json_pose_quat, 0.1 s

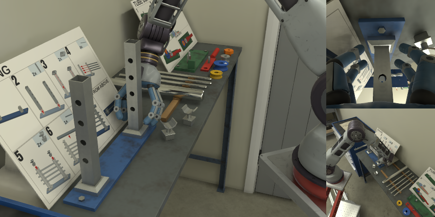R 599 -386 51, 37 45 -81, -78 63 0, 66, tips 18 -39 147, 18 44 147, -18 38 147, -18 -38 147. Base. Camera 819 445 539, -30 -83 -47, -94 34 0
{"arm": {"position": [0.599, -0.386, 0.051], "rotation": [0.275, -0.409, 0.860, 0.130], "gripper": 0.066, "thumb": [0.018, -0.039, 0.147], "index": [0.018, 0.044, 0.147], "middle": [-0.018, 0.038, 0.147], "ring": [-0.018, -0.038, 0.147]}, "base": [0.000, 0.000, 0.000]}

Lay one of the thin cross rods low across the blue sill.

{"arm": {"position": [0.585, -0.404, 0.065], "rotation": [0.213, -0.417, 0.878, 0.104], "gripper": 0.063, "thumb": [0.018, -0.038, 0.147], "index": [0.018, 0.040, 0.147], "middle": [-0.018, 0.037, 0.147]}}
